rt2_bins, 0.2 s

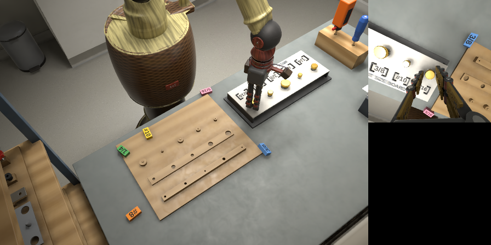R 510 194 72, 0 0 -100, 57 -82 0, 36. Base. Camera 1026 -256 891, -55 19 -81, 45 89 -9

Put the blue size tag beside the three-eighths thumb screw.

0 128 128 130 128 128 128 186 128 128 128
